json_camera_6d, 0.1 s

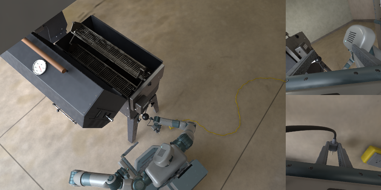R 167 402 2374, 9 56 83, 79 -54 27, 27. L 4 365 1358, 68 -57 47, 65 76 -2, 128. Camera 2349, 2 -44 -90
{"right": {"position": [0.167, 0.402, 2.374], "rotation": [-0.601, -0.629, 0.493, 0.794, -0.542, 0.275], "gripper": 0.027}, "left": {"position": [0.004, 0.365, 1.358], "rotation": [0.349, -0.314, -0.883, 0.647, 0.763, -0.015], "gripper": 0.128}}

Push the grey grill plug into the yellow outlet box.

{"right": {"position": [0.208, 0.368, 2.361], "rotation": [-0.590, -0.750, 0.298, 0.806, -0.533, 0.256], "gripper": 0.000}, "left": {"position": [0.004, 0.365, 1.358], "rotation": [0.349, -0.314, -0.883, 0.647, 0.762, -0.015], "gripper": 0.128}}
